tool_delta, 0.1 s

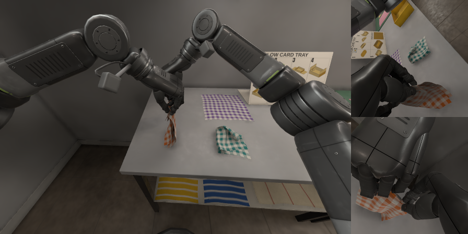R -18 229 378, 0 100 0, -100 0 -2, 0, tips 16 38 125, 22 54 127, 8 53 127, -12 47 122, -27 49 109. L -19 228 290, -1 98 21, -100 0 -1, 0, tips 13 -39 125, 22 -52 126, 3 -53 126, -13 -47 122, -27 -49 109. Base. Head 3 32. Camera 1272, -1 66 75, 100 1 0

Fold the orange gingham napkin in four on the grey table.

R500475513500500500500t504541478i498476489m498486493r500500500l500500500 L504475513500500499500t507460478i497522489m503512493r500500500l500500500 B500500500
